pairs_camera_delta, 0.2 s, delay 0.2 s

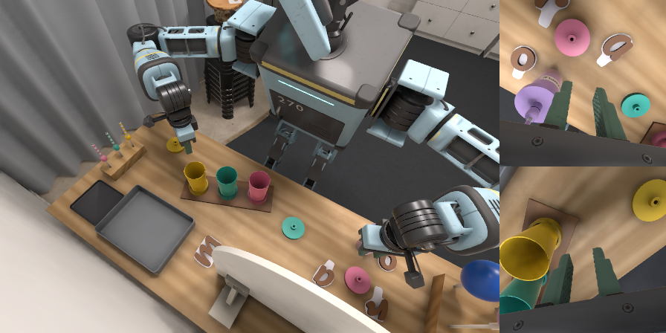R -205 -65 824, -4 55 83, -45 -76 48, 26. L 302 216 637, -3 54 84, -99 -14 5, 27. Base. Camera 814, 4 -54 -84

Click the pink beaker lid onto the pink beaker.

R: position x=-45 y=-34 z=+75 rotation rx=+0.5 ry=+0.0 rz=+0.0 | L: position x=+15 y=+62 z=+53 rotation rx=+0.3 ry=-9.0 rz=-14.0
